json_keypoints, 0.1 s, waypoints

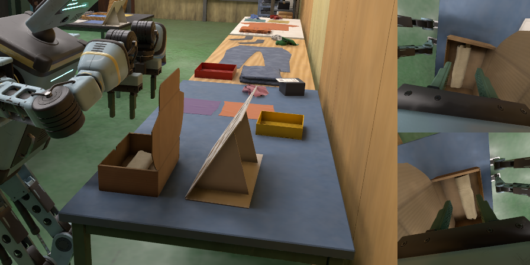R 411 -152 242, 0 0 -100, -100 3 0, 50. L 416 74 243, 0 0 -100, 100 -3 0, 50. Base. Camera 813 -1401 662, -13 93 -34, 99 15 3
{"right": {"points": [411.4, -151.4, 361.9, 446.3, -152.7, 241.9, 376.6, -150.8, 241.9]}, "left": {"points": [416.1, 73.0, 362.5, 451.6, 72.4, 242.6, 381.2, 74.7, 242.4]}, "base": [0.0, 0.0, 0.000]}

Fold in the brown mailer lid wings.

{"right": {"points": [416.1, -191.0, 371.9, 447.8, -192.1, 252.2, 387.1, -190.5, 251.6]}, "left": {"points": [429.2, 115.5, 372.5, 461.6, 115.1, 252.7, 398.8, 117.1, 252.3]}, "base": [0.2, 0.7, 0.000]}
